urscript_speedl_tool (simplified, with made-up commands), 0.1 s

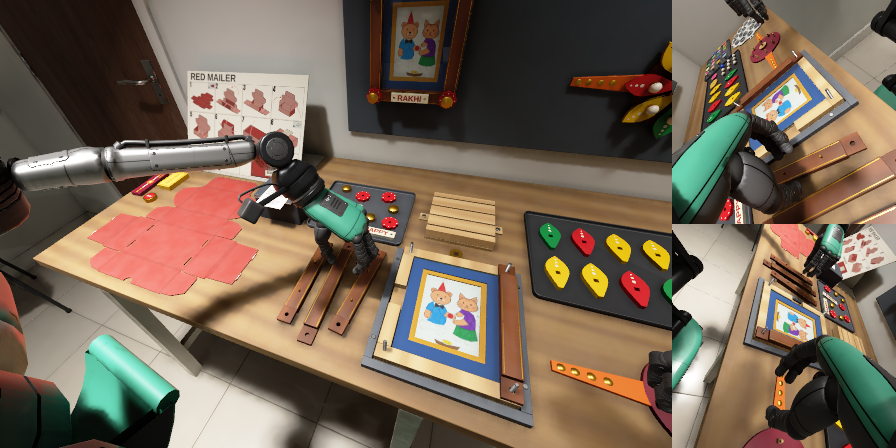R 344 361 86, 0 100 0, -77 0 64, 35, tips 15 22 124, 24 72 125, 7 72 125, -10 40 66, -21 39 60. L -13 393 334, 2 100 1, -93 1 37, 34, tips 15 -23 124, 24 -71 125, 6 -71 126, -10 -41 66, -22 -39 59. Base. Head 30 35. Camera 481, -5 67 74, 100 7 0

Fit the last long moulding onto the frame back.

right: speedl(in_tool([0.000, 0.000, 0.000, 0.00, 0.00, 0.00]), a=5)
right: rq_move(161)
right: set_thumb([0.000, 0.000, 0.000])
right: set_index([0.000, 0.000, 0.000])
right: set_middle([0.000, 0.000, 0.000])
right: set_ring([0.000, 0.000, 0.000])
right: set_little([0.000, 0.000, 0.000])
left: speedl(in_tool([0.006, 0.055, 0.102, 0.00, 0.00, 0.00]), a=5)
left: rq_move(166)
left: set_thumb([0.000, 0.000, 0.000])
left: set_index([0.000, 0.000, 0.000])
left: set_middle([0.000, 0.000, 0.000])
left: set_ring([0.000, 0.000, 0.000])
left: set_little([0.000, 0.000, 0.000])
set_base([0.000, 0.000, 0.00])
set_head([0.00, 0.00])
